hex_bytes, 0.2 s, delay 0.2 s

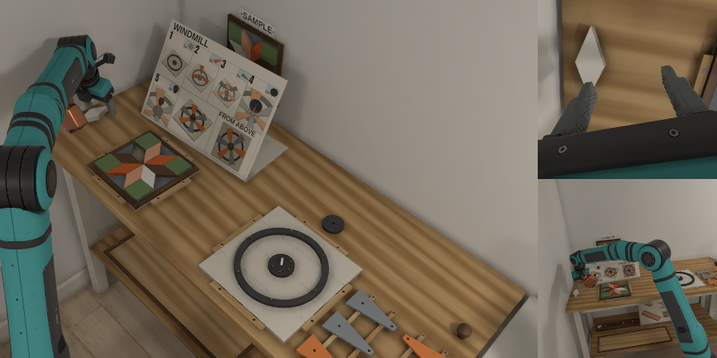R -410 1103 1337, 10 97 21, 91 0 -40, 74. Camera 1176, 5 71 70, 100 -7 0

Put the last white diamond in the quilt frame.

8197D78168058047F5539
